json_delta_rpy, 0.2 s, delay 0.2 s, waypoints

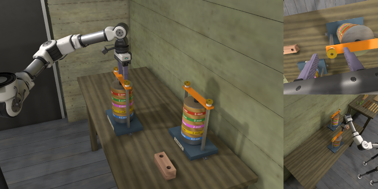R 791 41 1123, 0 0 -100, 11 99 0, 61. Base. Camera 255 -1035 1673, 45 75 -49, 86 -52 0

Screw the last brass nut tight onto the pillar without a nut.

{"arm": {"position": {"x": -47.7, "y": 10.0, "z": 26.0}, "rotation": {"roll": 0.0, "pitch": 0.0, "yaw": 0.5}, "grip": 1.00}, "base": {"forward": -0.6, "left": -0.5, "turn_left": 0.0}}
